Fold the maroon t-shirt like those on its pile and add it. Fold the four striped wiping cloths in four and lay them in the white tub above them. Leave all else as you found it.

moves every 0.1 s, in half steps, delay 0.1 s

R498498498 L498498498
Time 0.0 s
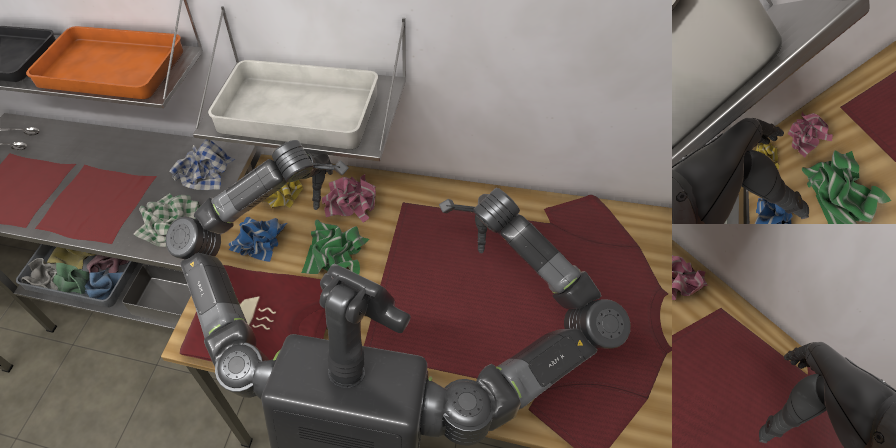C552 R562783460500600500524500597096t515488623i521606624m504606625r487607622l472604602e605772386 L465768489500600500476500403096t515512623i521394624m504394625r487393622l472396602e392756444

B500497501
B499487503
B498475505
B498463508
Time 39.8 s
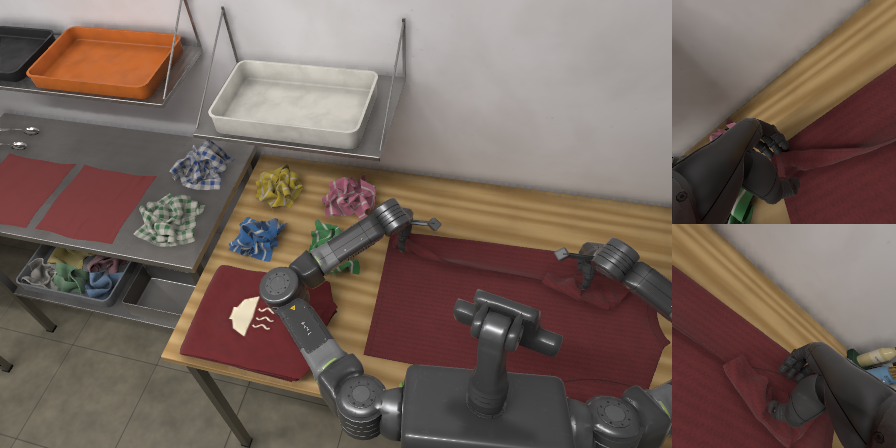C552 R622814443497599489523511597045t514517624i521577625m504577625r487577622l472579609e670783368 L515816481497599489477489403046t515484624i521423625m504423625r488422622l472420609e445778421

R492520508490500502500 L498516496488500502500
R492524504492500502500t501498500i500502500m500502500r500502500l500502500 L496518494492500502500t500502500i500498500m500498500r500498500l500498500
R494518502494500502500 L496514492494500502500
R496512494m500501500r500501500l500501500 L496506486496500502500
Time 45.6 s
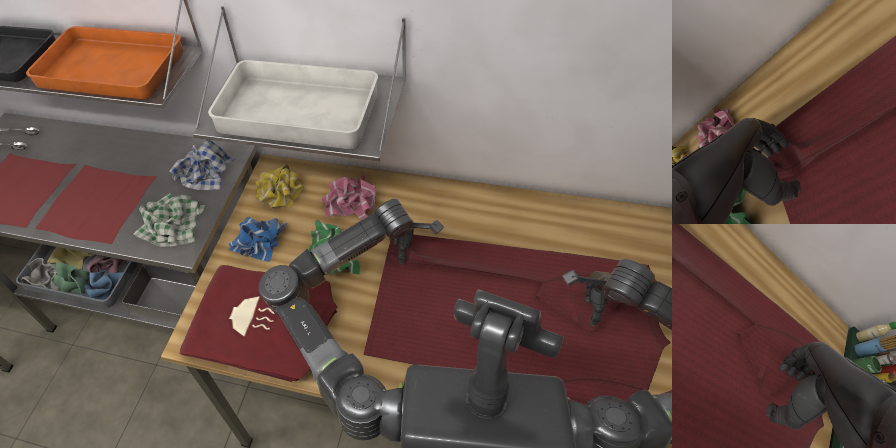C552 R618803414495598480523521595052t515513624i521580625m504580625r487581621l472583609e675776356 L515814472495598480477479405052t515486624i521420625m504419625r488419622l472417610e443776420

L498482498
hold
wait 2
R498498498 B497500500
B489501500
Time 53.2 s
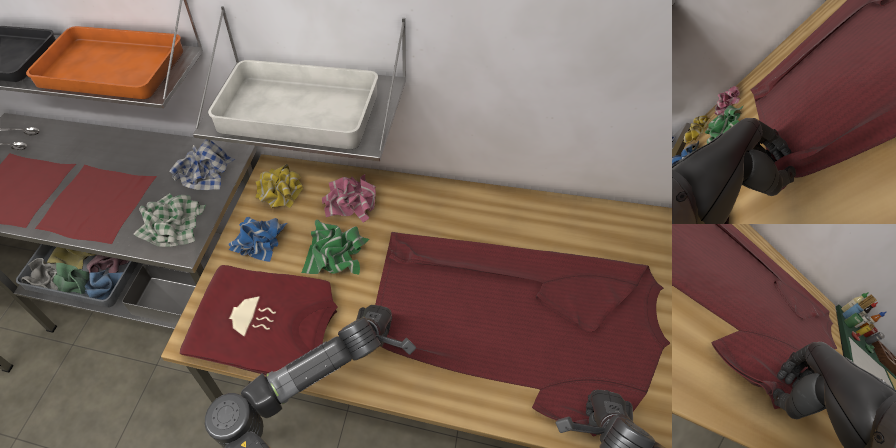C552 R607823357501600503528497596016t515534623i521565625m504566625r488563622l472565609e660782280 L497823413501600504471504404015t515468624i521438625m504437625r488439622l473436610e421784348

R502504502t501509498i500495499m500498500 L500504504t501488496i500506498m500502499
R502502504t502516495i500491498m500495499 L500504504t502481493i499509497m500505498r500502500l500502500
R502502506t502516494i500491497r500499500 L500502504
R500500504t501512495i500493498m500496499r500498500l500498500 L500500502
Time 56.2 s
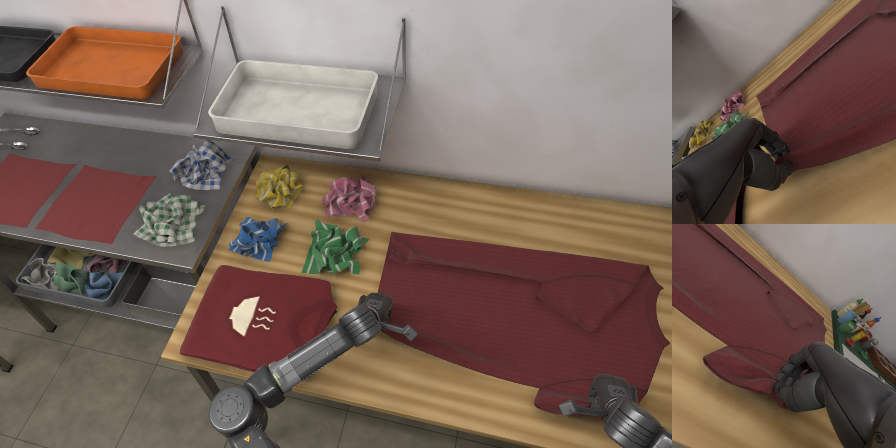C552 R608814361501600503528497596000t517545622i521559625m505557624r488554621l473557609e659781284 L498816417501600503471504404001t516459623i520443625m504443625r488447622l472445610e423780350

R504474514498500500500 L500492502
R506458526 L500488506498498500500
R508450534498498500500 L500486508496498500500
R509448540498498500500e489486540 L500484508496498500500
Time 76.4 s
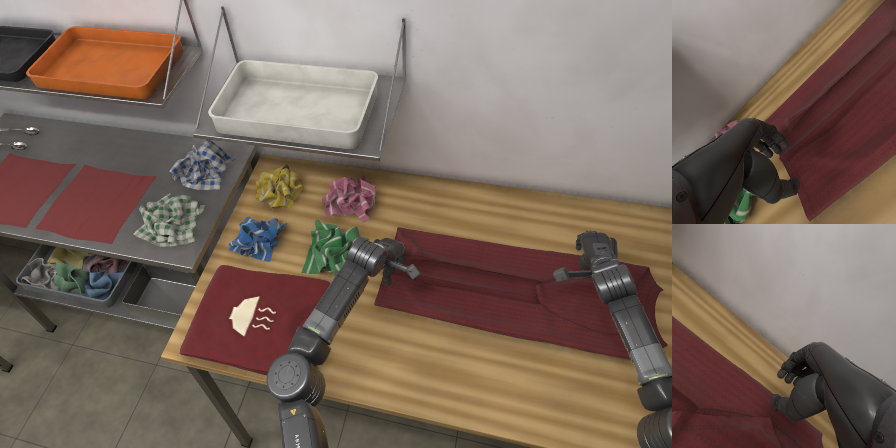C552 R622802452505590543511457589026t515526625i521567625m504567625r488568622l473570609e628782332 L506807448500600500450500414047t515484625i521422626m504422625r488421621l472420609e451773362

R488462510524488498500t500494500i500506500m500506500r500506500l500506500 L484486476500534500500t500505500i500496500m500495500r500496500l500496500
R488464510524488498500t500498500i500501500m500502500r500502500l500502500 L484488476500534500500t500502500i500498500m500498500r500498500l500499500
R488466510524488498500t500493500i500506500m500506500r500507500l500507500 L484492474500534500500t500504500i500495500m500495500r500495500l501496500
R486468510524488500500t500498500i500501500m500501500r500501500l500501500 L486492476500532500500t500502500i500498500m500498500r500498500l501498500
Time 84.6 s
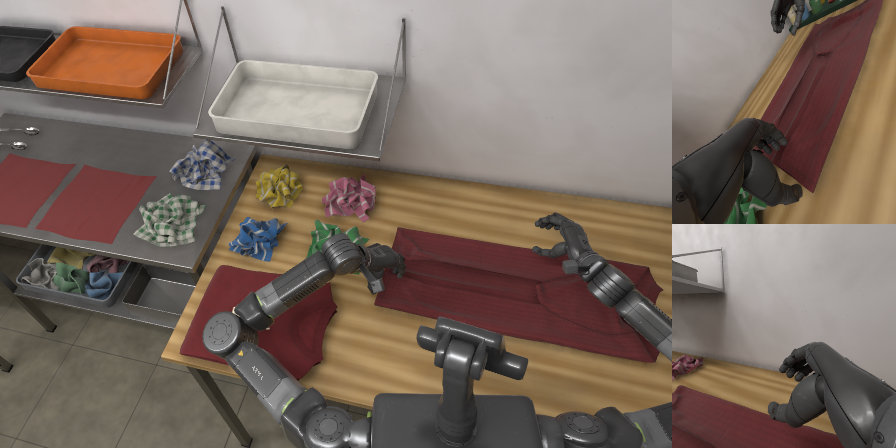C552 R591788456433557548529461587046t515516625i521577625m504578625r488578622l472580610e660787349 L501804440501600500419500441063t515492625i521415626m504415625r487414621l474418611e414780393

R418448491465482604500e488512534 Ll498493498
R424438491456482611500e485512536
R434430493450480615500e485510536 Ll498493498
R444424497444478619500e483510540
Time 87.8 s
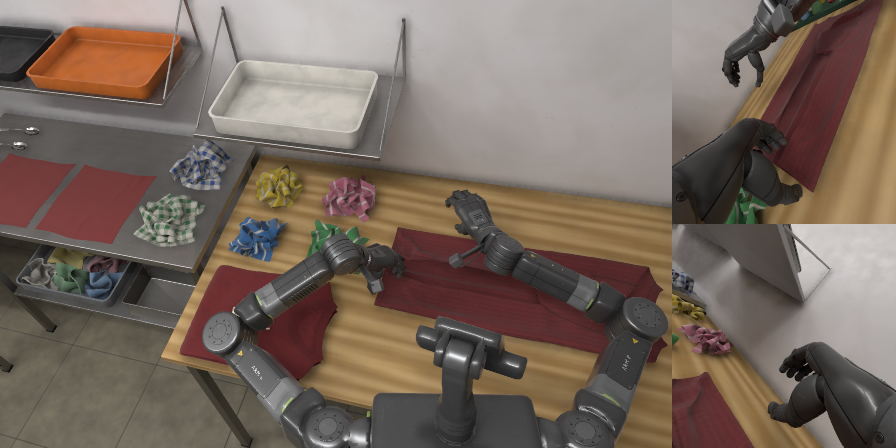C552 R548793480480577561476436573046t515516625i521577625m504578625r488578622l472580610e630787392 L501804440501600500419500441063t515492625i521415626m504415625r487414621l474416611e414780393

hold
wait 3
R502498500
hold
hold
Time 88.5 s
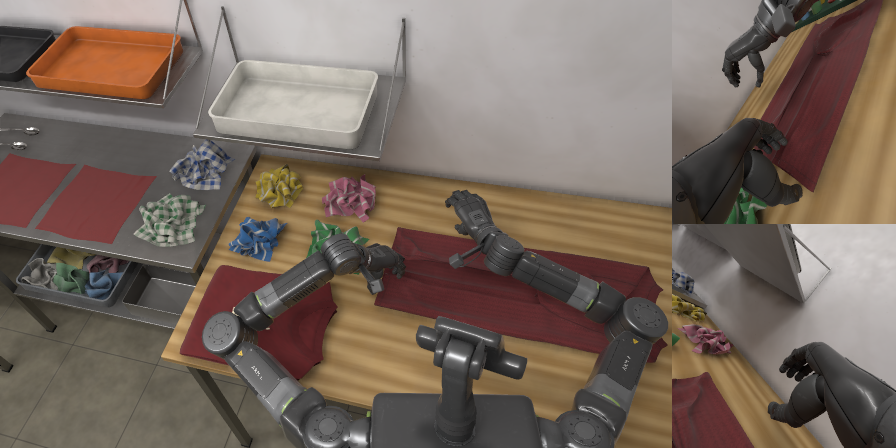C552 R548793480480577561476436573046t515516625i521577625m504578625r488578622l472580610e630787392 L501804440501600500419501441063t515492625i521415626m504415625r487414621l474416611e414780393

hold
R492500500494496498500 L502498498500502500500t500499500
R480502504490492496500t500499500i500501500m500501500r500501500l500501500 L504498498500506500500m500501500
R464506509482486492500 L506500498500510500500t501496500i500502500l499497499
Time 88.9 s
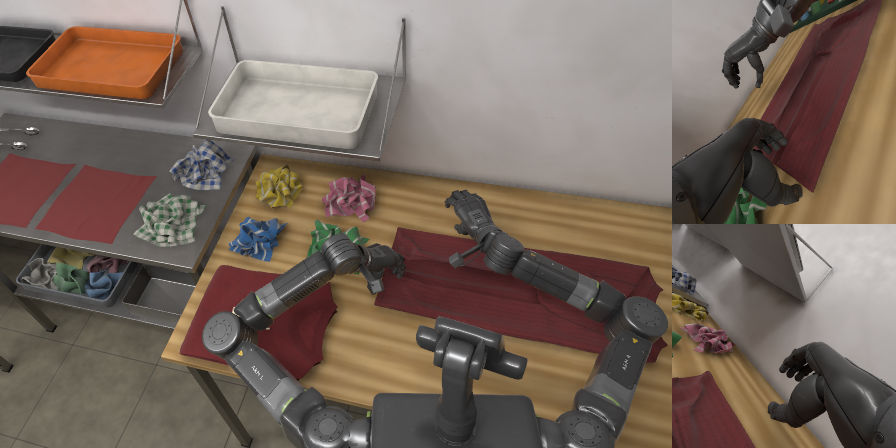C552 R546793480479579558473439574047t515516625i521578625m504578625r488578622l472580610e629785393 L502804440501600500419500442062t515492625i521415626m504415625r487414621l474416611e415780394

R454512513478482488500t500498500i500502500m500501500l500501500 L506504498502512500500t500499500i500501500r500501500l499495499
R452516513476480488500i500501500m500501500r500501500 L508506498502514498500t500497500i500502500m500501500l499497499
R454518513474480488500i500501500m500501500r500501500l500501500 L508508498502514498500t500500499i500499500l499496499
R456520513474480488500m500501500r500501500 L508510498500514500500t500496500i500502500m500501500r500501500l499500499
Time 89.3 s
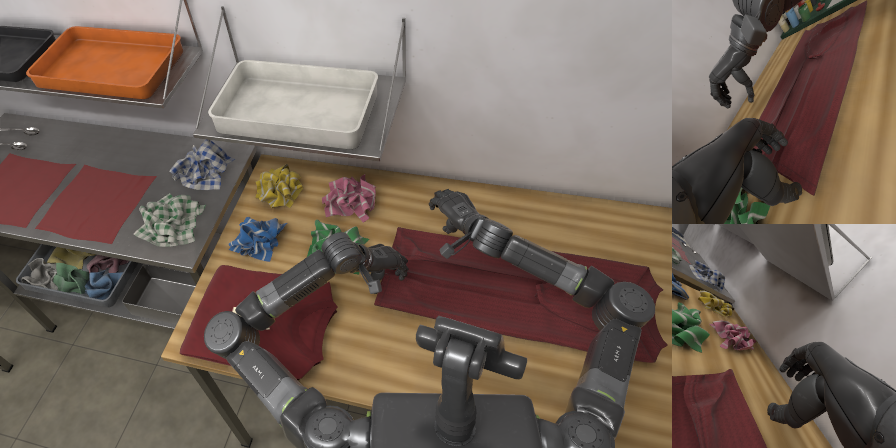C552 R537797483480589542459454578050t515514625i521579625m504579626r488579622l472581610e621778399 L503806440501600501414502450058t515489624i521416626m504416625r487415621l473415610e415781394

R458524511474480488500t500499500i500501500m500501500r500501500l500502500e444466529 L506512498500514500500t500499500i500500499r500501500l499497499
R460528511474480488500r500501500 L506514500500514500500t500501500i500501500m500501500r500501500l500501500
R462528511476480486500 L506514500502514498500t500501500r500502500l499496499
R460536511476480484500 L506518500502514498500i500501500m500502500l499500499
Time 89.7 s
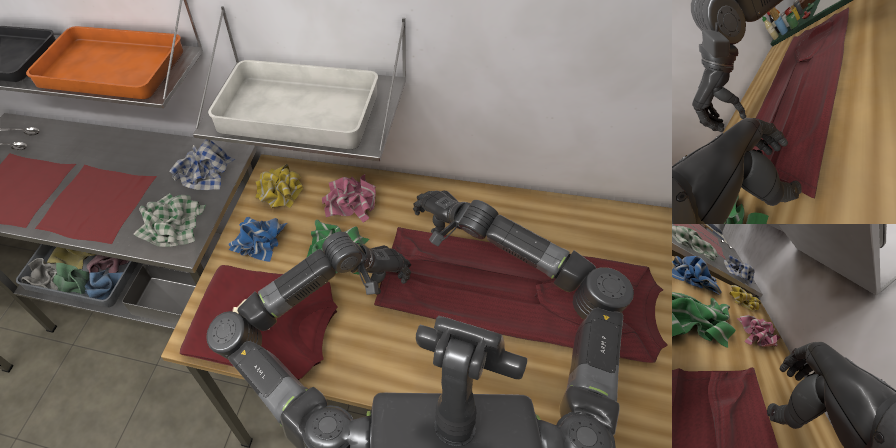C552 R529803485484596523444473578051t515514625i521580625m504580626r488580622l472583610e610773404 L504809441502600501409502458057t515489624i521417626m504417625r488416621l473417611e416783395

R460540511478480484500 L504522500500514498500t500498500i500502500m500502500r500502500l499495498
R464544509478480482500 L504526500500516498500t500495500i500502500l500502499
R470548508480480482500 L504526500502516498500t500498500m500502500r500502500l499495498
R480546504484484486500 L504530500502512500500t500497500i500502500r500501500l499500498
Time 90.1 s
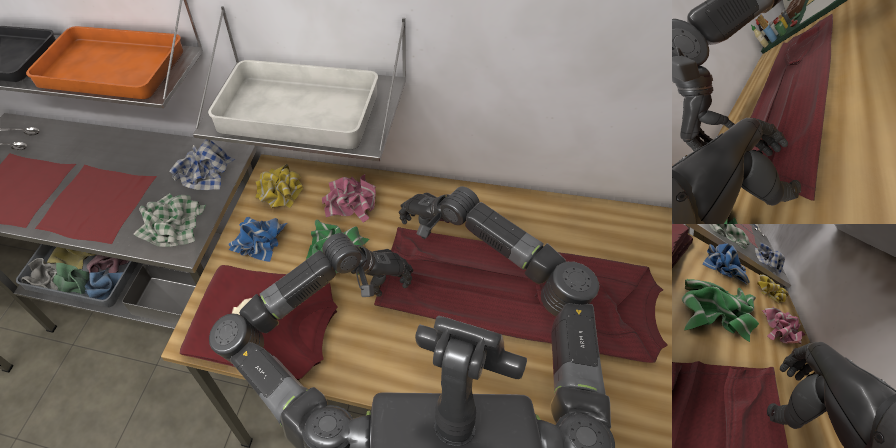C552 R522813487495600506431492572051t515514625i521580625m504580626r488581622l472583610e593774408 L505814441503600501405503468052t515486624i521419625m504419625r488418622l474418611e417786394

R490542500490490492500 L504530498500508500500t500501500i500501500m500501500
R500534498496494496500 L504532496l500502499
R504528498 L502530498500502500500l500499499
R502522498 L500526498
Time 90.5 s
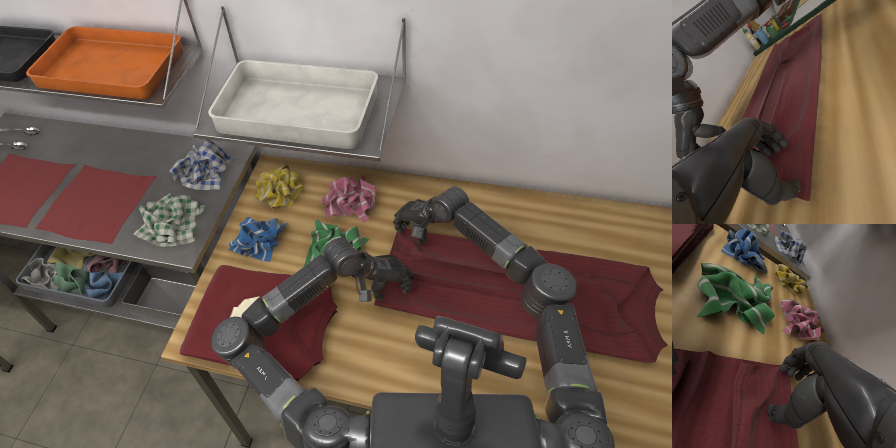C552 R521820487499600501427498569051t515514625i521580625m504580626r488581622l472583610e587777409 L505820441503600501404503472052t515486624i521420625m504420626r488419622l473418609e417789394

R500518498 L500518498
R500510498 L502510498
R502506498 L502508498
Rm500501500
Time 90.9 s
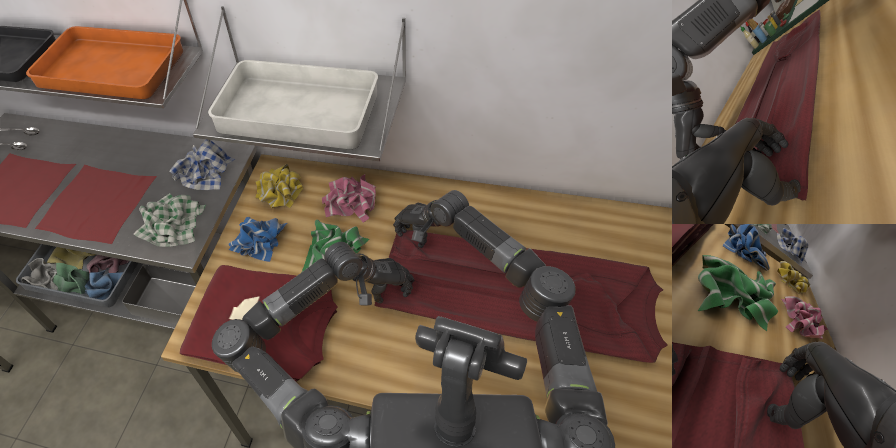C552 R520823487498600501427498569051t514514625i521580625m504580625r488581622l472583610e587778409 L505822441503600501404503472052t514486624i521420625m504420625r488419622l473417609e417790393

hold
Ri500501500
Rt501499500
Li500499500
hold
Rt501500500i501500500l500501500 Li500501500m500501500l500502500
R502504496t501504500i500498500m500499500r500495500l500495500 Lt501497500i500502500r500506500l500506500
R504504496t501510499i500495500m500497500r500494500l500493500 L504506498t501490499i500505499m500503499r500507500l500506500
R506504494t502518497i500491499m500495499 L506506500t501483498i500509499m500505499l500505500
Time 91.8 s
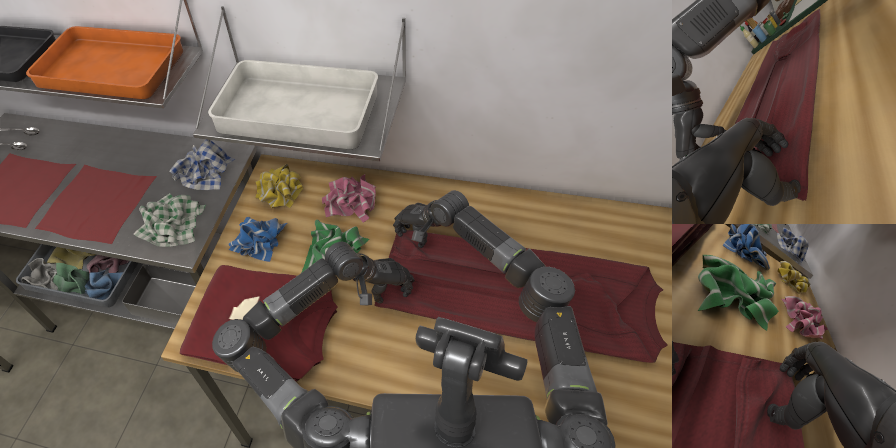C552 R521823487499600501427498569051t514514624i521580625m504580625r488578622l472581610e587778409 L505823441503600501404503472051t515486624i521421625m504420625r488422622l473421609e417790394

R506504494t502522496i500488499m500493499r500497500l500496500 L508506500t502477497i500511499m500506499r500503500
R506504494t501519496i500489498m500493499r500496500l500496500 L508506500t502480496i500510499m500507499r500503500l500504500
R508504494i500490498m500493499r500494500l500494500 L506504498t501486497i500509499m500507500r500505500l500505500
R508502492t501508498i500491498m500494499r500493500l500493500 L506502498t501492498i500508499m500507500r500507500l500507500
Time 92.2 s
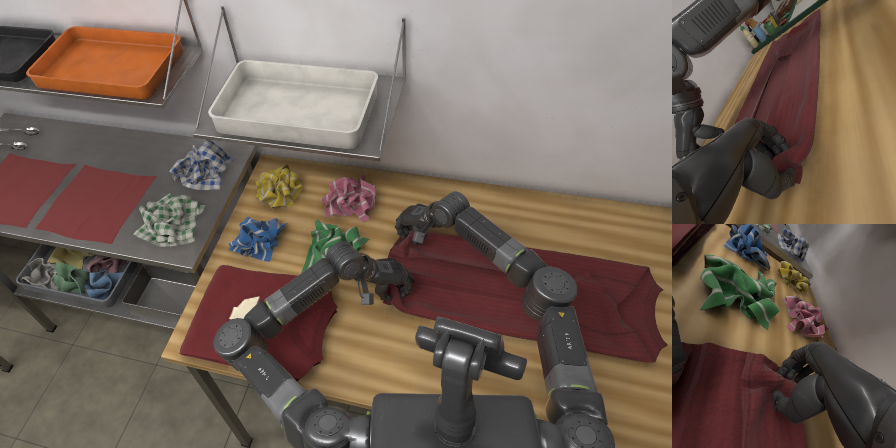C552 R521823486498600501427498569019t516536621i521569624m504572624r488573622l472574610e589779409 L506823442503600501404503472020t516464621i521432624m504428624r488427622l473425609e418791394

R508502492t500502500i500495500m500496500r500494500 L506502498t500498500r500507500l500506500
R508500494t500503500i500495500m500496500r500495500l501496500 L506502500t500500501m500504500r500506500l500506500
R506500494t500500501i500497500l501497500e504494500 L506502500t500502501i500502500r500505500l500505500
R508502494t501505499i500495499m500496500r500497500l500496500 L506502500t500500501i500503500m500503500r500504500l500504500
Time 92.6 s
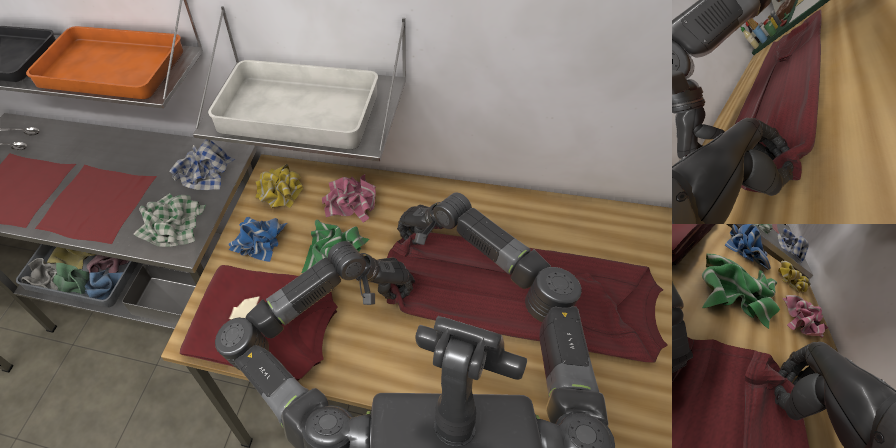C552 R522823485498600502427498569010t516539620i521563624m504566624r488565622l472568610e591778408 L507823442504600501404504472010t516461621i521438624m504434624r488435622l473433609e419791395

R508502492t500504499r500497500 L506502500i500502500
R508502492t501507498i500493499m500496500r500497500l500497500 L506502500t500492498i500505499m500503500r500502500l500502500
R508502494t501506498m500496500r500497500l500497500 L508502500i500505499m500503500r500503500l500502500
R508502494t501507498i499493499 Lt501490497i499506499m500504500l500502500
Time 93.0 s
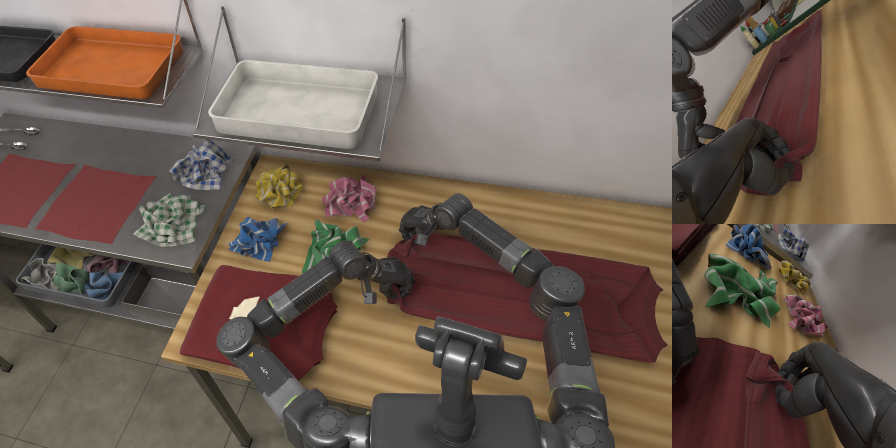C552 R523823484498600502427498569005t516542620i521561624m504563624r488562622l472564610e592778408 L508823442504600501404504472006t516460621i521440624m504437624r488438622l472437609e420791396

R508502494t501508498i499493498m500496499r500497500l500497500 L508502498t501490497i499506499m500504500r500503500l500503500
R508502494i499492498 L508502498i499507498
R508502494t501508497m500496499r500497500l500498500 L508502500t501489496i500508498m500504499r500503500l500503500
R508502492t501509496i500491497m500496499l500498500 L506504500t501488496m500504499
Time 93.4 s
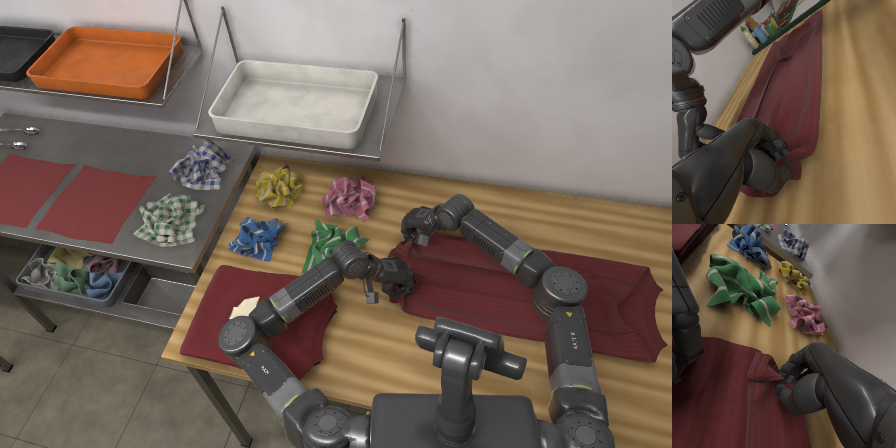C552 R523823484498600502427498569002t516543621i521560624m504560624r488559622l472561610e594778408 L509823442504600501404504472003t516459622i520441624m504441624r488442622l472440609e420791396

R508502492i500490497r500498500 L506504500t501488495r500502500l500502500
R508502494m500496499l500498500 L508504500t501487495i500509497r500502500l500502500
R508502494 L508504500m500504499
Rt502510497r500499500
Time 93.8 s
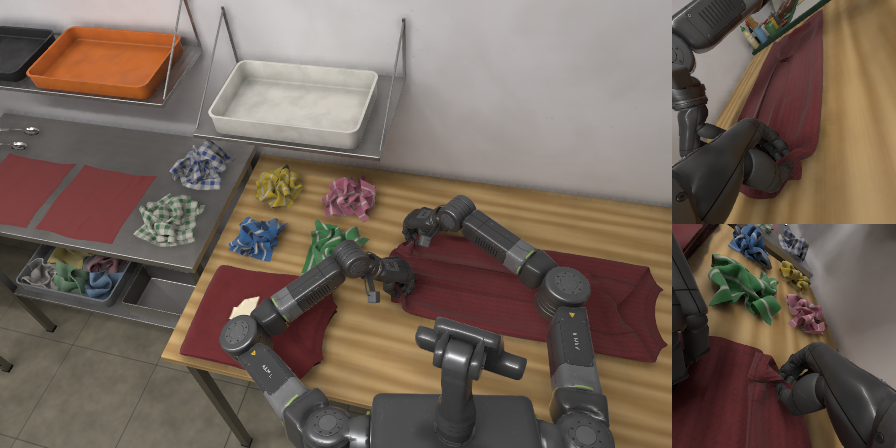C552 R524823483498600502427498569001t516543621i521560625m504559624r488557622l472558610e595778408 L510823443504600501404504472003t516459622i521442624m504442624r487444622l472442609e421791397

Rm501496499 L504504498t501486495i499509497r500501500l500501500
Ri499490497r500498500l500499500 Lr500501500
Rt501511496i499489497m500495499
Rr500498500l500498500 Lt501485494i499510497m500504499r500502500l500501500
Rt502512495i500488496m500494498
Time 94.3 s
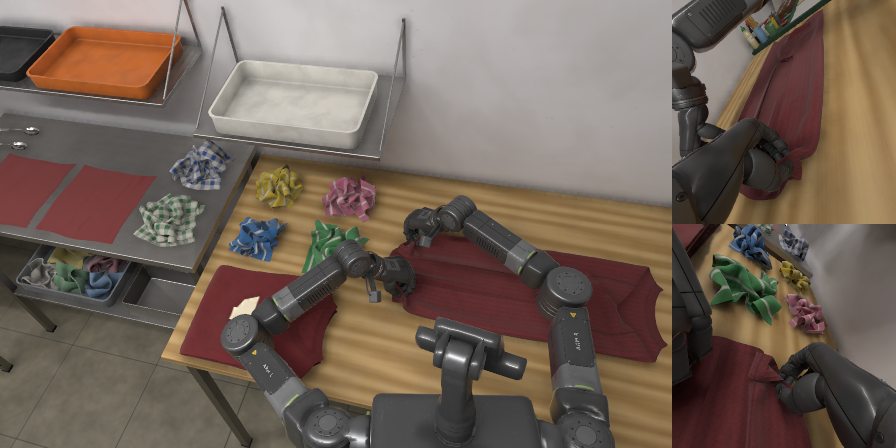C552 R524823483498600502427498569001t515543622i521559625m504558625r488555622l472556610e595778408 L511823443504600501404504472002t516459622i520442625m504443624r487446622l472444609e421791397

Rr500498500
Rt502513495 Li500511496m501504498l500501500
hold
Ri499488496l501499500 L502504498
Rm500494498 Lt501484494
Rr500499499
hold
R506498496t501514494r500498500 L504498496m500505498r500501499
R508490496500502500500i499487495l500499500 L506490494e500490504
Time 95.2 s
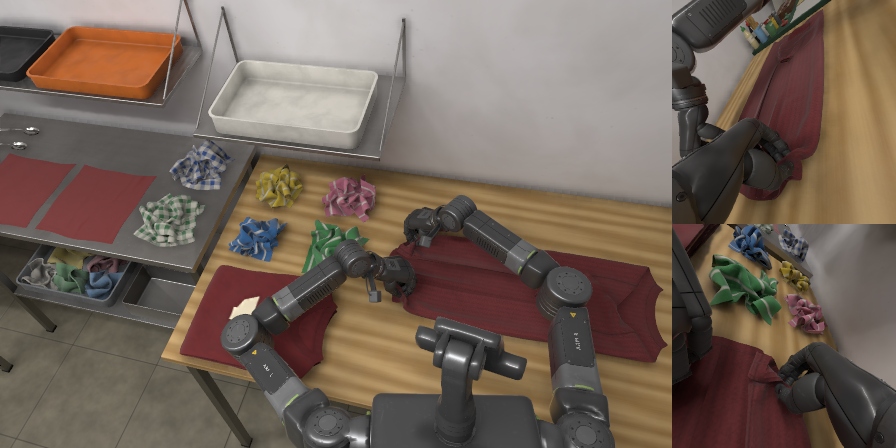C552 R524823483498600502427497569000t516543622i521559626m504558625r487553622l473555610e596778408 L511823443504600501404504472002t516459623i521442625m504443624r487446622l472445609e421791397

R510476498500504500500r500499500 L508476492500498500500
R510462498500504500500 L508462492500496500500r500501500
R508452496502504500500 L508452492l500501500
R508448494502504502500m501494497 L510450492500496500500
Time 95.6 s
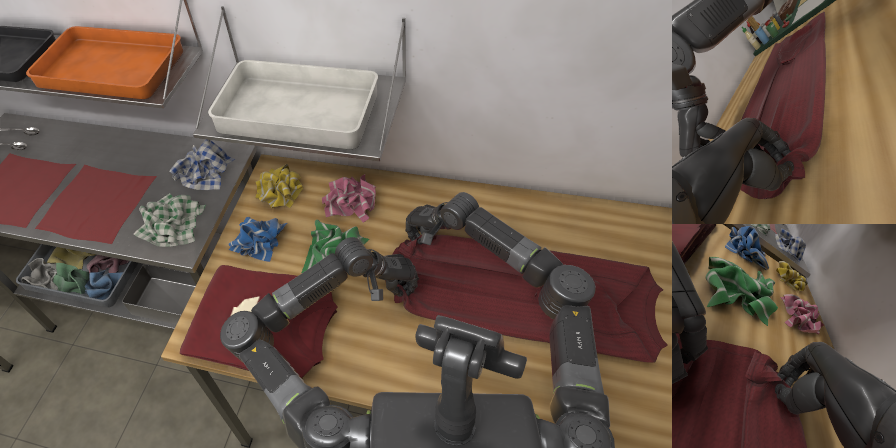C552 R526818483498600501429498570000t516543622i521559625m504557625r487553622l473554610e597775408 L512818442503600501405504470002t516459623i521442625m504443624r487446622l472445609e422788398

R508446496502506502500 L510448492502494498500r500501500
R510444496502506504500 L510444492502492496500
R510436496504508504500i499487496e512466496 L510436494502492496500
R510432496506510504500 L510430494502492496500
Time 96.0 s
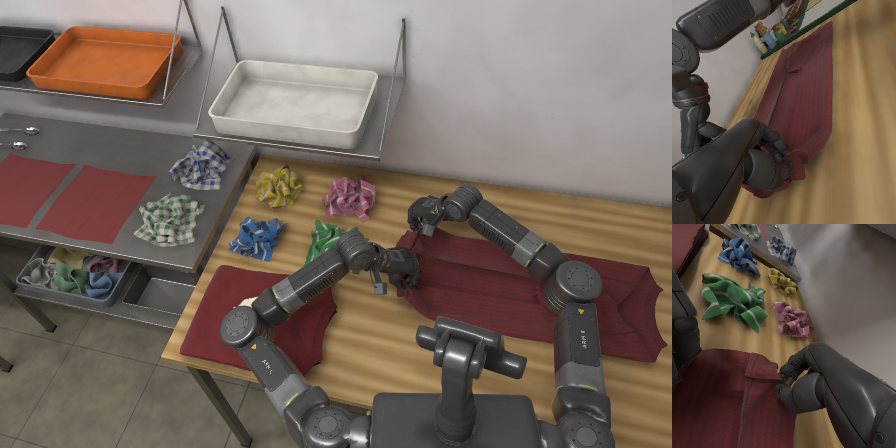C552 R527807482497600503432495573000t516543622i521559625m504557625r487553622l473554610e600770407 L513808441505600502406506466002t516459623i521442625m504443624r487447622l472446609e422783400

R508424496506510504500 L512426492502490494500
R510426496504510504500t502515494r500499500 L510426492502490494500
R508436496504508504500 L510436494502492496500e506468506
R506452496 L506450496500496496500
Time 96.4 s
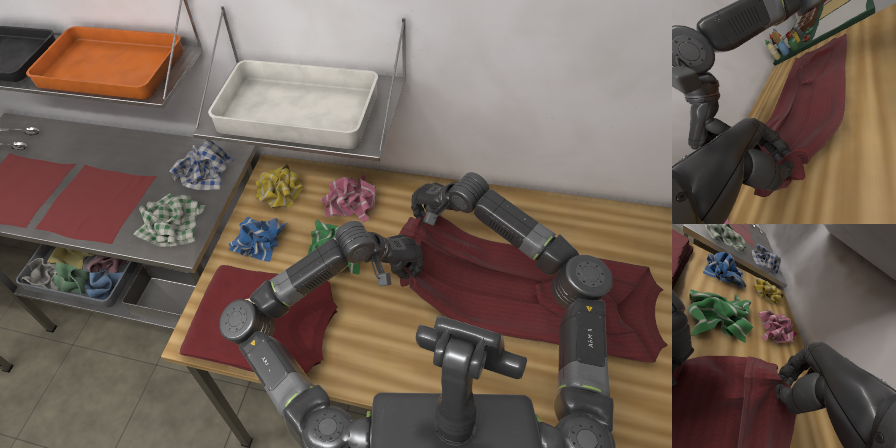C552 R529793482494600507437491577000t516543622i521558626m504557625r487552622l473554610e602763406 L515793440508600504409509461002t516459623i521442625m504443624r487447622l472446609e424777401

R504474496m500493498l500499500 L504472498500498498500
R502490498
Ri499487495r500499500
R500498498t502516493
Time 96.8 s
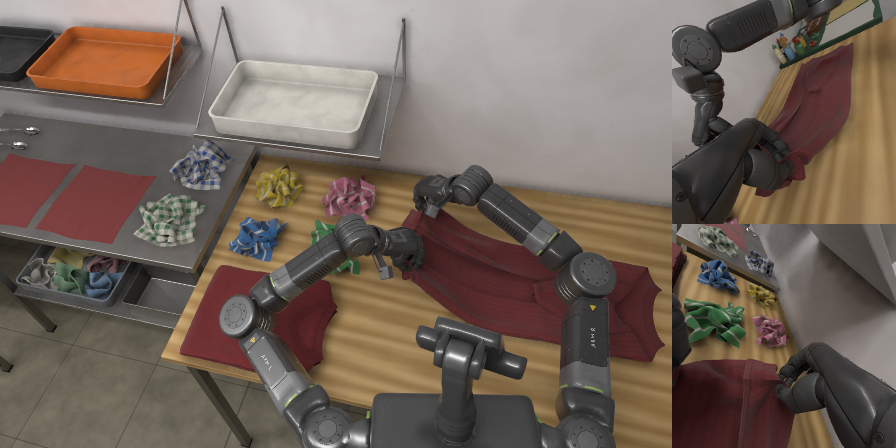C552 R530789482494599508438490578000t515542623i521558626m504557626r487552622l473553610e602761406 L516789440510599504409510459002t516459623i521442625m504443624r487447622l472446609e424775401

hold
hold
hold
hold
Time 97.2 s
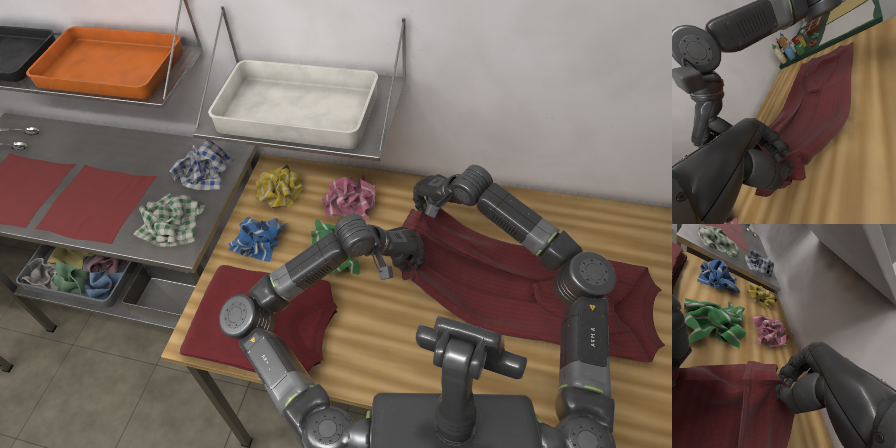C552 R529789482494599508438490578000t515542623i520558626m504556626r487551622l473553610e602761406 L516789440510599504409510459002t516459623i521442625m504443624r487447622l472446609e424775401

hold
R500484498502502502500 L500484496502498498500
R500468500504504504500 L498468494502496496500
R500444500508506504500 L496446492504494494500
R500432500508508506500 L496434490504494492500
R500424500510508506500e496464494 L496426490504494490500
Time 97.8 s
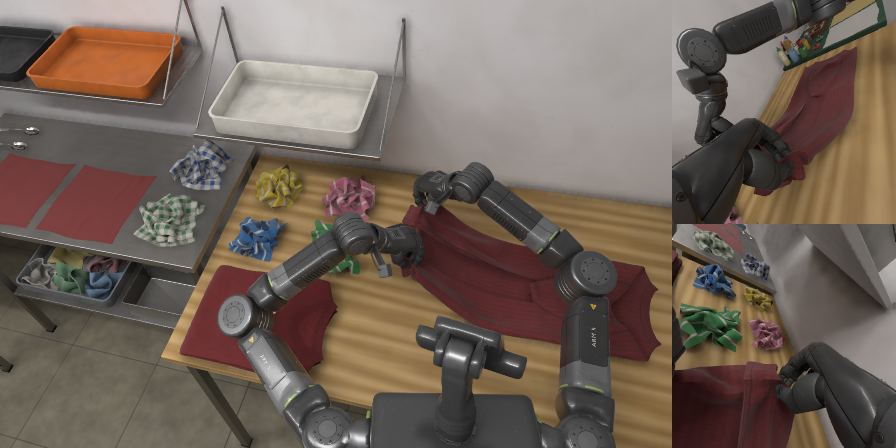C552 R529782483492599511440486579000t515542623i520558626m504556626r487551622l473553610e602758405 L516782439512599506411514457002t516459623i521442625m504443625r487447622l472446609e423772401

R502426500510508506500 L496424490504492490500
R502424498510508506500 L498424492506492488500i499512496
R504424498512508508500 L500426494508492488500
R504424496514508508500 L500424494508492488500t501484493e498470496
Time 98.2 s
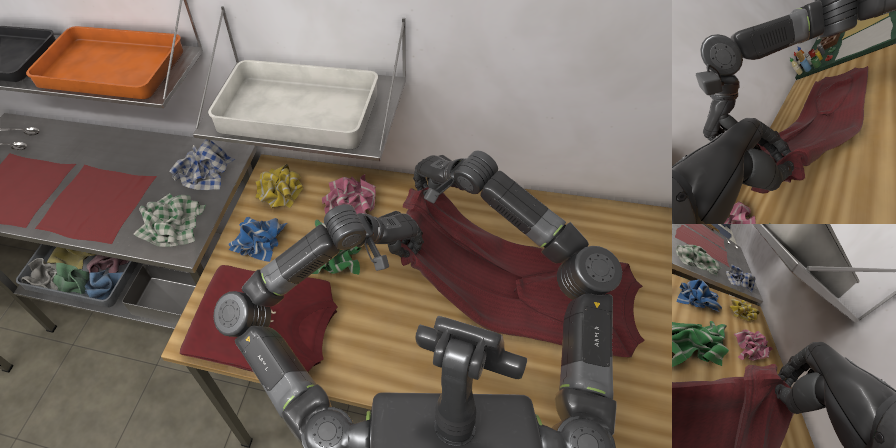C552 R529767483488598518446478581000t515542623i520558626m504556626r487551622l473553610e602751404 L515767438519597511414522453002t516459623i521442625m504443625r487447622l472446609e423767400

R504424496514510508500 L502424494508490486500
R504424494514510508500 L502424492508490486500
R506428494512508508500e502468488 L502428494508490486500
R506438496512506506500e502476490 L504438494506492490500
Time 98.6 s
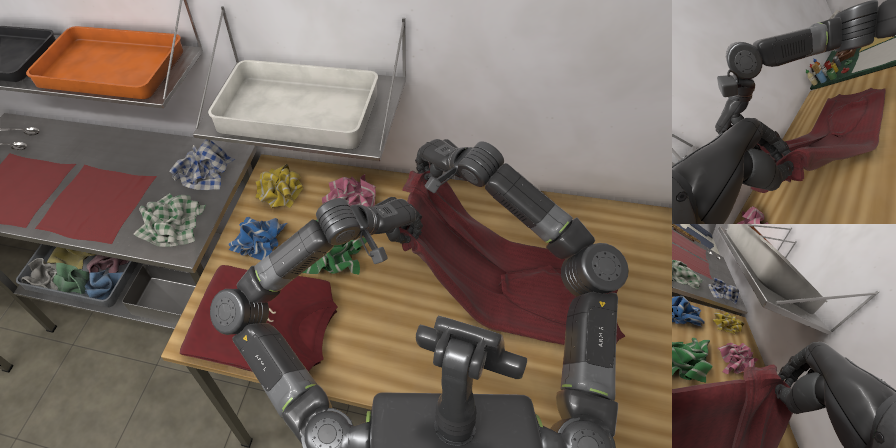C552 R529753483484595528452468582000t515542622i520558626m504557626r487551622l473553610e603746401 L515753437527595518420532449002t516459623i521442625m504443625r487447622l472446609e423761400

R506454496508506506500e500484494 L504454496504494492500r500501500
R504476498e498494498 L502476498
R502488498502502502500 L502488498
hold
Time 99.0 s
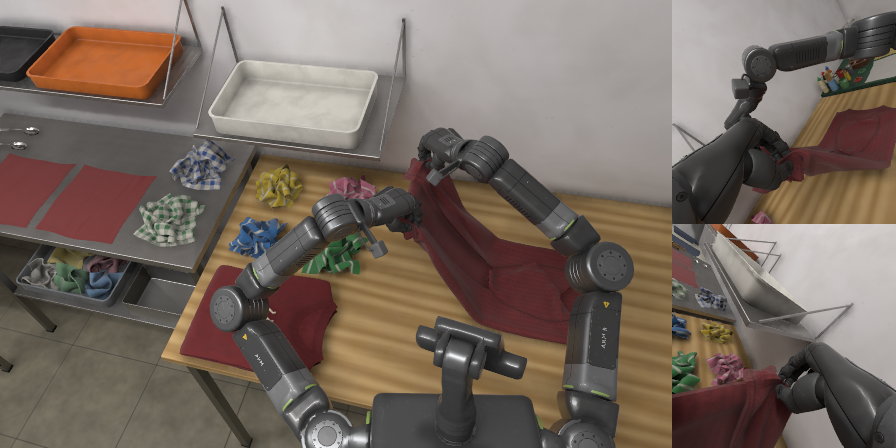C552 R530745483482593532456463582000t515543622i520558626m504557626r487551622l473553610e603743400 L516745437531593521423537448001t516459623i521442626m504443625r487447622l472446609e424759400

hold
L500498498
hold
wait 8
R516500492500500498500 L518502494
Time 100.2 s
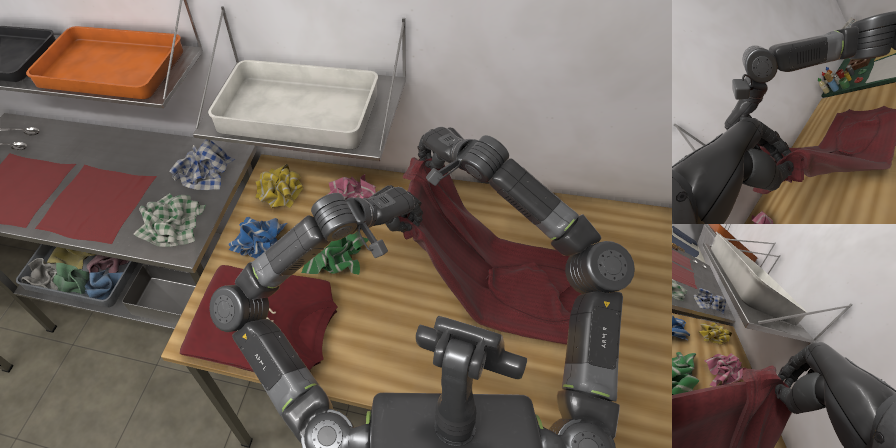C552 R530745483482593533456463582000t515543622i520558626m504557626r487551622l473553610e603743400 L516745437531593521423537448001t516459623i521442626m504443625r487447622l472446609e424759400

R534504488498500498500 L534506488500500502500
R558510483496500498500 L558512483498500504500
R572516479494500498500 L572516479496500506500
R576522477494500498500 L580522479496500506500
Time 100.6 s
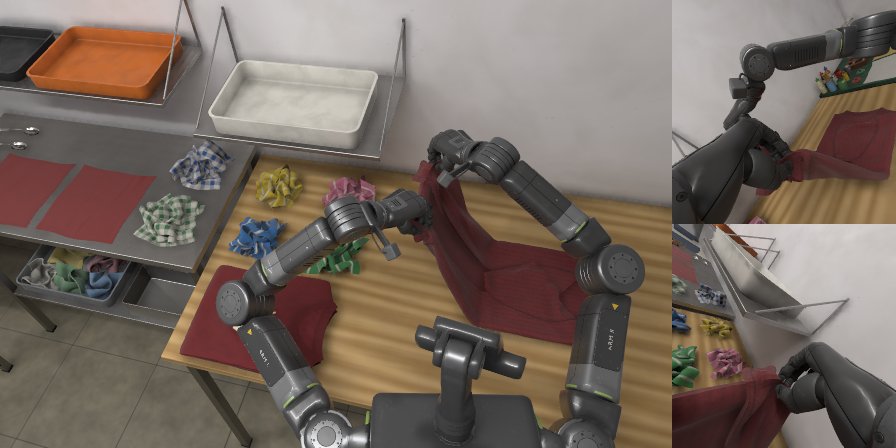C552 R539748480484594531456465583000t515543622i520558626m504557626r487551622l473553610e611745398 L525748435529594520423535447002t516459623i521442625m504443625r487447622l472446609e430757403

R574526477492500496500 L578524477496500506500e554482523
R572526477492500496500 L574526477496500506500
R570526477492500496500 L572526479496500506500
R568532479494500496500e550518475 L570530481496500506500
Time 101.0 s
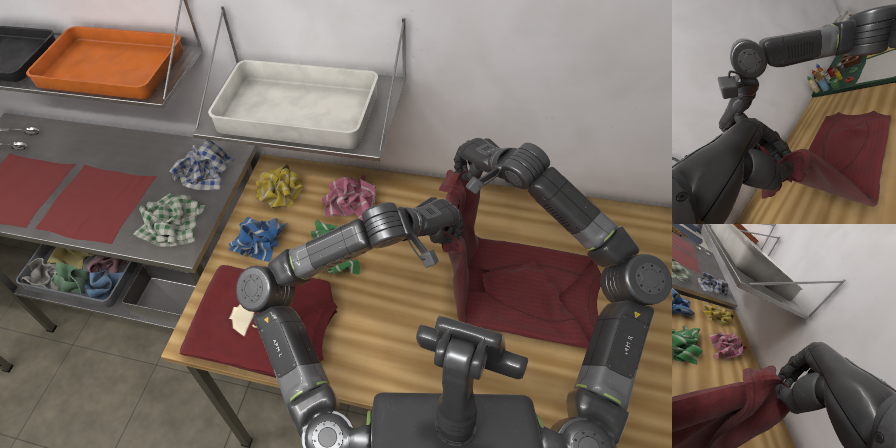C552 R554753476486595526455470584000t515542622i520558626m504557626r487551622l473553610e623749394 L540753431525595517421530446002t516459623i521442625m504443625r487447622l472446609e441754408

R566534481494500496500 L568534483496500506500
R564536481494500496500 L566538481498500506500
R562540481492500498500 L564542481498500506500
R562544481492500498500 L562544483496500506500
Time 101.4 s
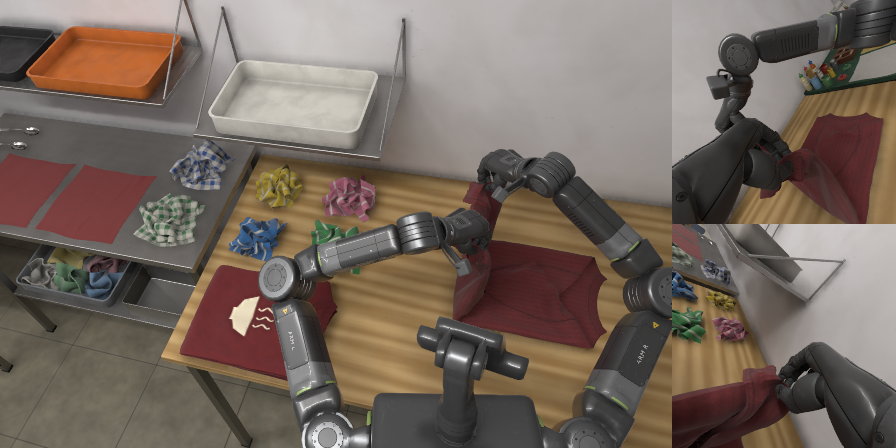C552 R567761473488597522454475585000t515542623i520558626m504557626r487551622l473553610e632754389 L554761428520597515420525445002t516459623i521442625m504443625r487447622l472446609e452753411

R560546481494500496500 L560546483496500504500
R558550481494500496500 L560550483496500504500
R556552483494500496500 L558552483498500506500
R554554483494500496500 L556554483496500506500e554510507
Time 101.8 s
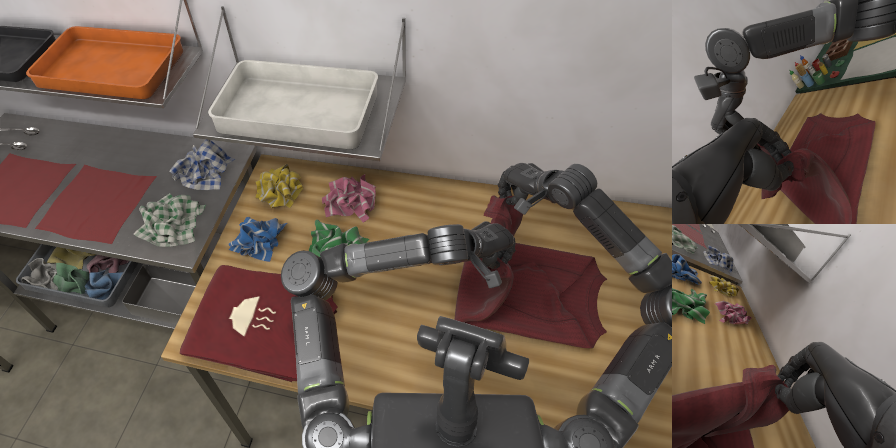C552 R579771470490598518454479586000t515542623i520558626m504557626r487551622l473553610e640760383 L566771425516598512419520445002t516459623i521442625m504443625r487447622l472446609e464755413

R556556483494500496500i500487495e532524470 L556556485496500506500
R554554483492500496500e530522468 L556556485496500504500
R554552483494500496500e526520470 L556554485498500504500
R552554483494500496500 L554552483498500504500m500505498
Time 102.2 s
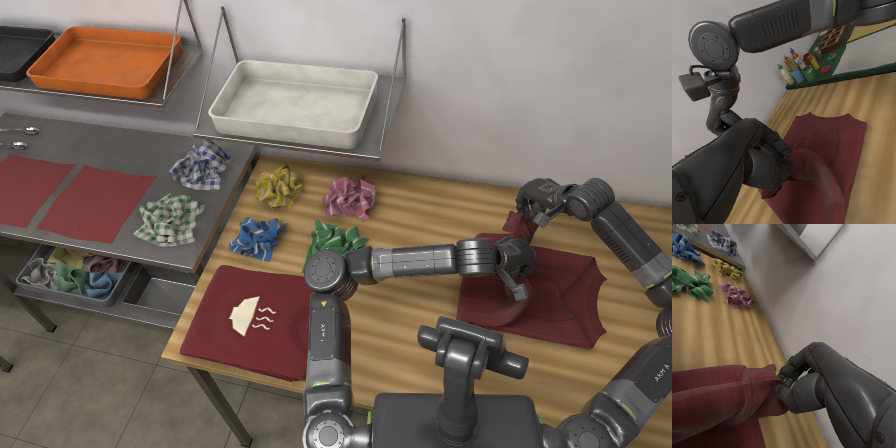C552 R591783466492599514453484587000t515542623i521558626m504557626r487551622l473553610e646764377 L578783422513599509418515444002t516459623i521442625m504443625r487447622l472446609e475758414

R554554483494500496500 L556552483498500504500t502483493
R554554483494500498500 L556554483496500504500e556502493
R554554483494500498500 L556554485496500504500e556478487
R554552483494500498500 L554554485498500504500r500501499e556472483
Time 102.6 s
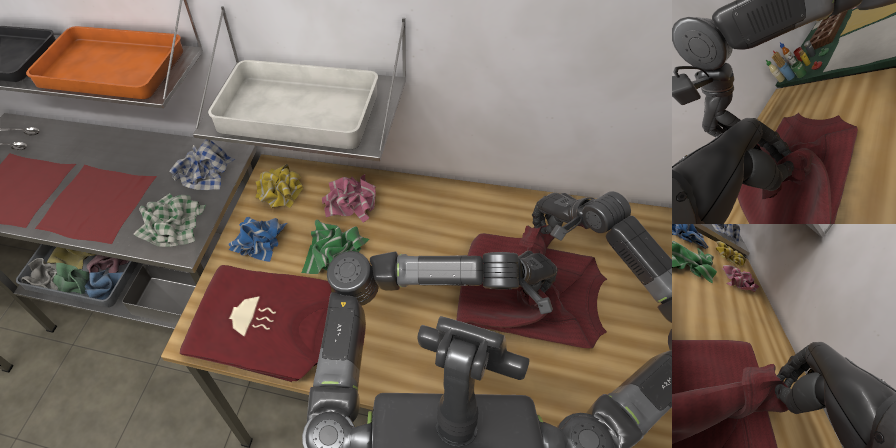C552 R602794463494599510453489588000t515542623i521558626m504557626r487551622l473553610e651769371 L589794420509599506418511444001t516459623i521442625m504443625r487447622l472446609e486758413

R554552483494500496500 L554554485498500504500
R552554483496500496500 L552554485498500504500
R552556485496500496500 L552556485496500504500
R552556485494500496500 L552556485496500504500
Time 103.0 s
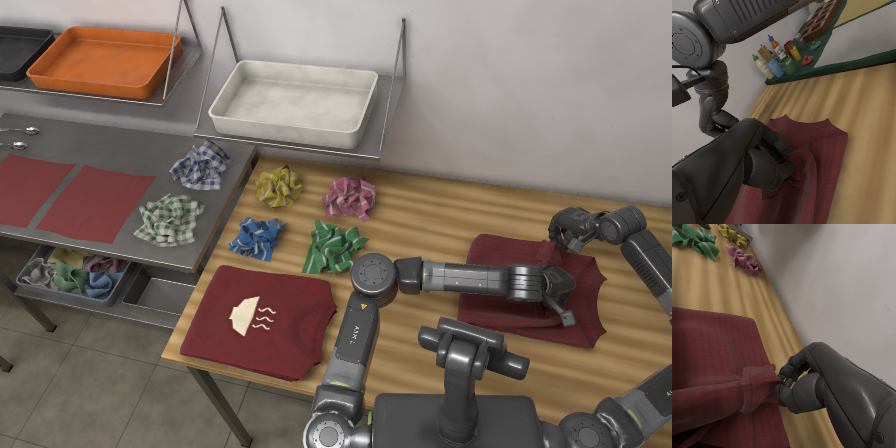C552 R613805460496600507453493588000t515542623i521558626m504556626r487551622l473553610e654773365 L600805417506600504417507444001t516459623i521442625m504444625r487448622l472446609e497760410

R550554485 L552554485498500504500
R540544487496500498500 L542544487498500504500l500501500
R530530488 L530532490
R514516492498500498500 L514516494
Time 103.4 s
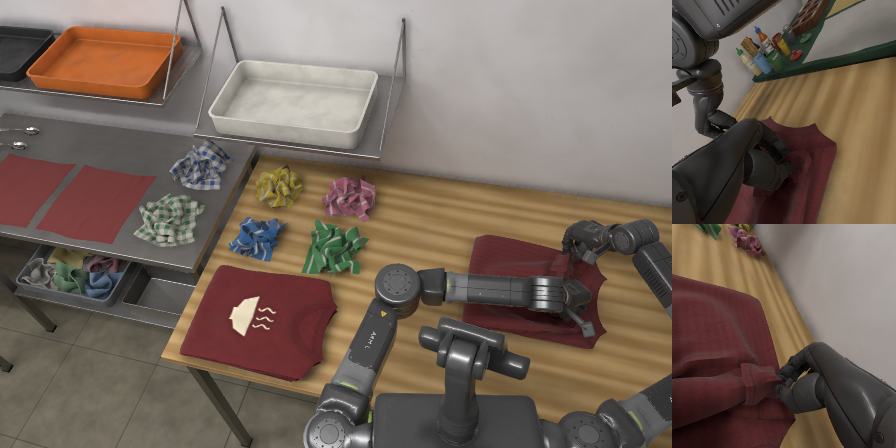C552 R622815458498600503453496588000t515542623i521558626m504557626r487551622l473553610e656776361 L609815415503600502417503444002t516459623i521442625m504444625r487448622l472447609e507765407

hold
L498498498
hold
hold
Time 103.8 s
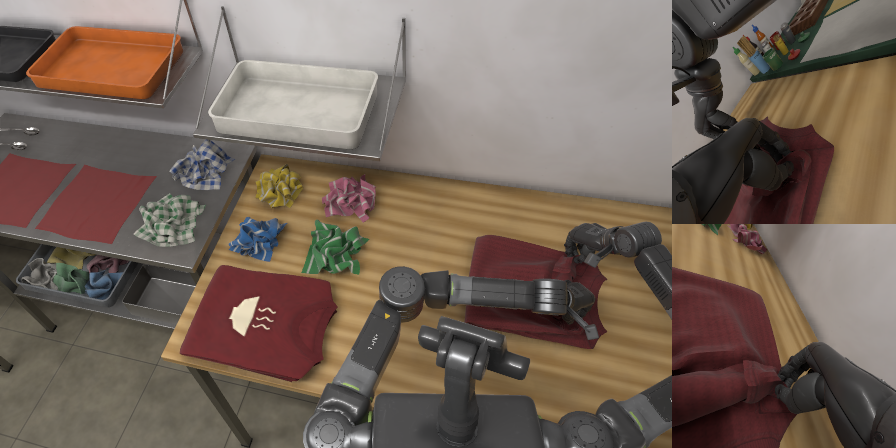C552 R623816458498600503453497588000t515542623i521558626m504557626r487551622l473553610e656776361 L610816414503600502417504444002t516459623i521442625m504444625r487448622l472447609e508766406

hold
hold
R496496498
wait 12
Lt502484494
Rt501512496i500490497m500495498r500501500l500501500 Lt501487496i499510497m500504499
Rt500501500i500496499m500499499r500505500l500505500 Lt501488496i499509497
R496496500t500494501i500500499m500502499r500507500l499507500 Lt501492497i500507498m500502499r500499500l500498500
Rt500493501i500501499r500507500l500507500 Lt500500499i500502499m501500500r500496500l500495500
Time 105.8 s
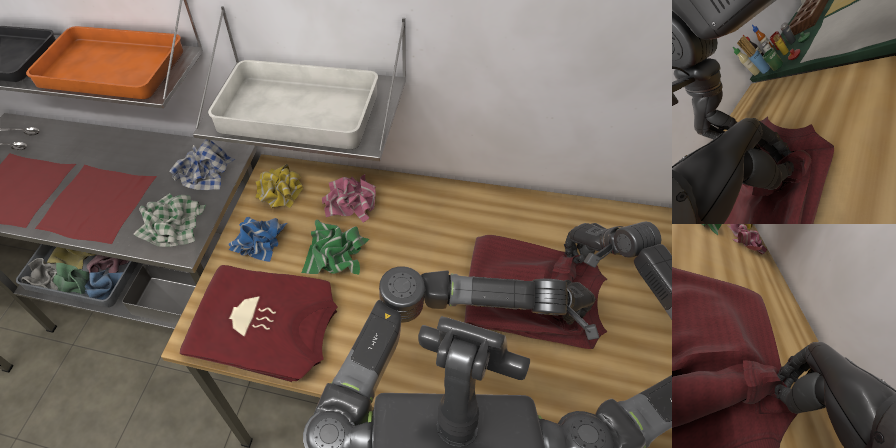C552 R623816458498600503453497588001t515541623i521557626m504557626r487554622l473556610e656776361 L610816415503600502417504444002t515460624i520443626m504444625r487448621l472447609e508766406

Rt500493501m501502500 Lt500505501i500499500m500498500r501494500l499493500
Rt500496501m500501500 Lt500505501i500499500m500498500r501495500l500494500
Rt500499500 Lt500504501i500499500
Rt500498500i500503500m500503500r500503500l500503500 Lt500504500i500498500m500498500r500497500l501497500
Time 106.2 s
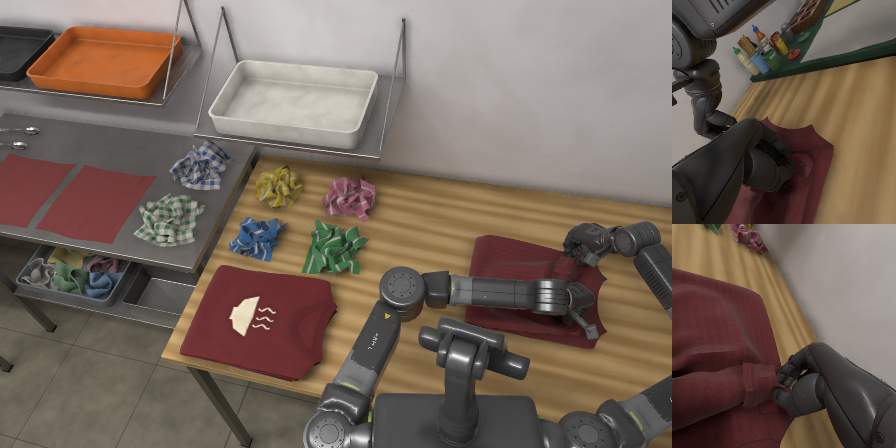C552 R622816458498600503453497588010t515534624i521558625m504559625r487559622l473561610e656776361 L610816414503600502417504444008t515464624i521442626m504441625r488442621l472440609e508766406

Li500497500m500497500r500496500l501497500
hold
Ll500498500
Rt500497500i500503500m500503500r500503500l500503500 Lt500503500i500497500m500498500r500498500l500497500
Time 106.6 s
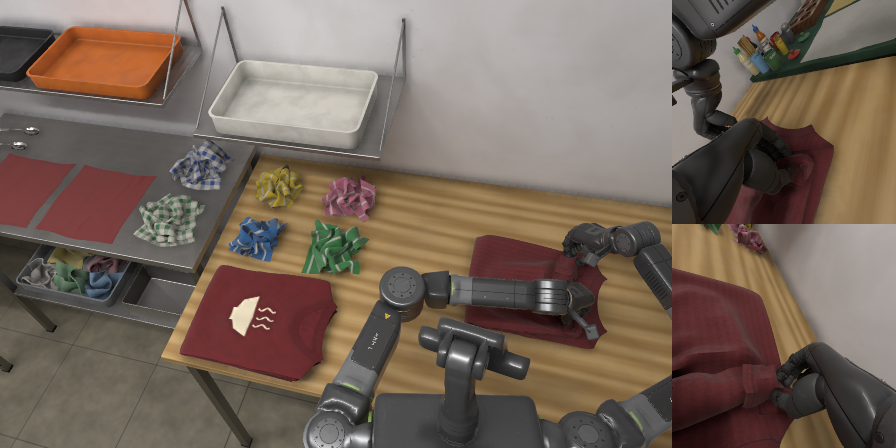C552 R622816458498600503453497588015t515532624i521561625m504562625r487562622l473564610e656776361 L610816414503600502417504444014t515467624i521439626m504438625r488438622l473436609e508766406

R496496498 L496496500i500497500m500497500r500497500l500497500
Lt500503500
hold
R498496498t500497500i500503500m500503500r500503500l500503500 L498496498t500503500i500498500m500498500r500498500l500497500
R498494498 Lt500503500i500497500m500497500r500497500l500497500
L498494498
